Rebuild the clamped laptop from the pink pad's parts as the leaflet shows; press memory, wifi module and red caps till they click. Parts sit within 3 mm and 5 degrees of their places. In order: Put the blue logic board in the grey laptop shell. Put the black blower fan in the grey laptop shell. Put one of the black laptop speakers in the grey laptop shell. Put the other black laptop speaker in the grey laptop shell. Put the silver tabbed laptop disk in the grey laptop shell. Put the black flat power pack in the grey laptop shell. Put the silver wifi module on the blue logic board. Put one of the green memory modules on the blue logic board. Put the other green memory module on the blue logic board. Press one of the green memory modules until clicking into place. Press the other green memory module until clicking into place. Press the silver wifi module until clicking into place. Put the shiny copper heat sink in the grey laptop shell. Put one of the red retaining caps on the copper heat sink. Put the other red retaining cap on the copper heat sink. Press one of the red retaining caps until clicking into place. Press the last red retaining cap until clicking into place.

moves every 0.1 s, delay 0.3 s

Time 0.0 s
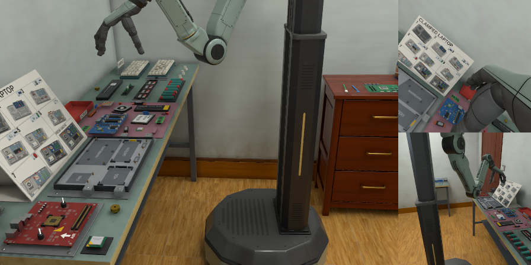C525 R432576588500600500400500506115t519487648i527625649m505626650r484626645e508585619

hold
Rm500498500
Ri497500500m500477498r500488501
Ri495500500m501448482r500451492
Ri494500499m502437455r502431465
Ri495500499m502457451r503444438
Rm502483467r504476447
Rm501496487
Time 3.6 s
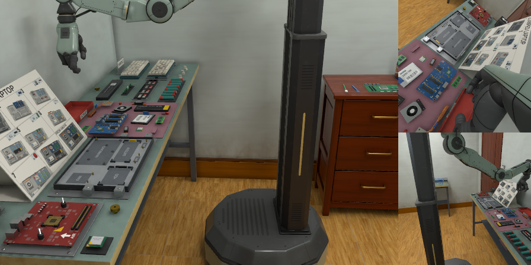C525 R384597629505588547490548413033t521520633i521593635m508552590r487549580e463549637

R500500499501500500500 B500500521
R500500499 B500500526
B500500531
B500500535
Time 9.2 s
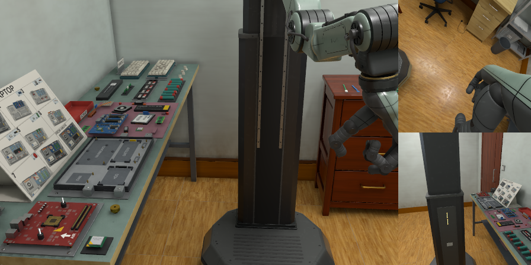C525 R572598421452588508586548486033t521520633i521593635m508552590r487549580e568549501

hold
hold
hold
hold
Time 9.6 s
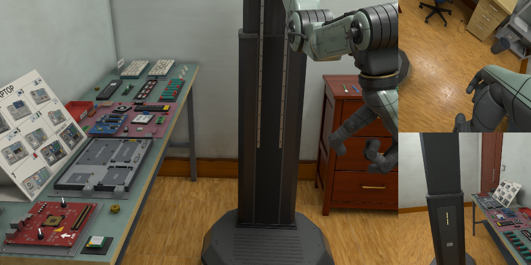C525 R572598421452588508586548486033t521520633i521593635m508552590r487549580e568549501

R500502499
R500506500e500505500
R500512501e500513500
R500519501e500519500
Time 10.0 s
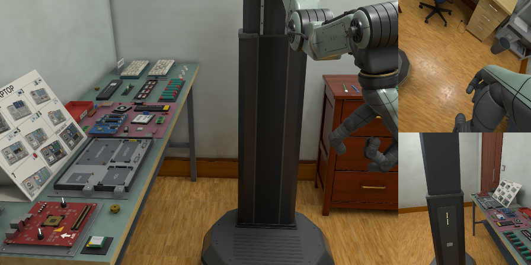C525 R572597422452588508586548486033t521520633i521593635m508552590r487549580e568549501

R500524499e500521500
R500526499e500522500
R500522500e500522500
R500520500e500521500
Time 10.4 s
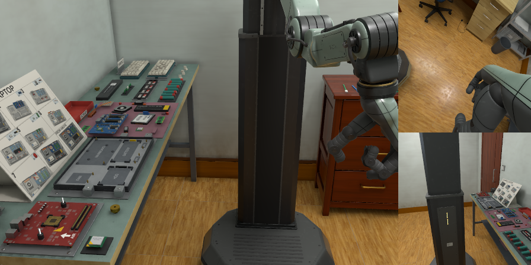C525 R572603422452588508586548486033t521520633i521593635m508552590r487549580e568554501

R500520500e500521500
R500521500e500521500
R500520500e500521500
R500521500e500521500
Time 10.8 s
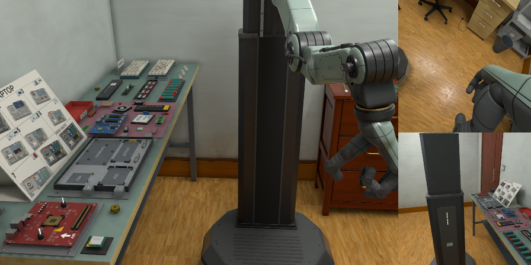C525 R572613422452588508586548486033t521520633i521593635m508552590r487549580e568563501

R500520500e500521500
R500517500e500520500
R500510500e500515499
hold
